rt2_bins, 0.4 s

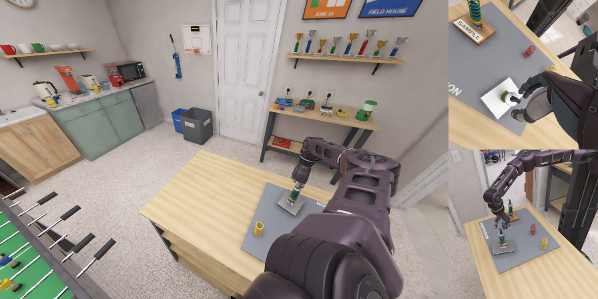R 217 -640 194, 12 -40 -91, -27 87 -42, 32, tips 13 17 105, 20 61 105, 5 61 105, -9 34 55, -18 33 49. Base. Head -42 38. Camera 114 -62 753, 58 -52 -62, -67 -74 0

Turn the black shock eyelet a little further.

0 126 128 123 128 128 134 176 128 131 128 128 126 128 128 126 128 128 128 128 128 128 128 128 128 128 128 128
